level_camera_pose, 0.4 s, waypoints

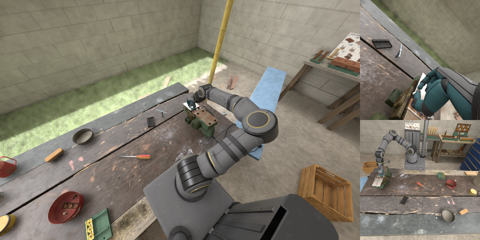R 72 583 563, 2 100 -10, -49 9 87, 2, tips 14 28 90, 16 47 92, 5 37 57. Base. Head -38 52. Camera 1560, 0 78 62, 100 0 0
R518646391502600490451509587002t500500500i500500500m500500500 B500500500 E500500

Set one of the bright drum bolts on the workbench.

R514645389498600493474506596001t501503499i500498499
